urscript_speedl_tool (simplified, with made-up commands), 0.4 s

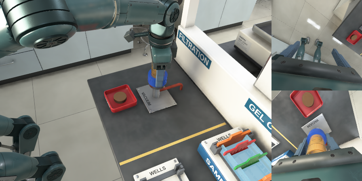R 66 451 487, 1 100 0, -5 0 100, 59. L -279 316 669, 0 100 0, 67 0 -74, 110. Camera 554, 0 73 68, 100 1 0

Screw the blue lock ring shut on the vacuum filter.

right: speedl(in_tool([-0.002, 0.000, 0.001, 0.00, 0.01, 2.08]), a=5)
right: rq_move(141)
left: speedl(in_tool([0.000, 0.000, 0.000, 0.00, 0.00, 0.00]), a=5)
left: rq_move(0)
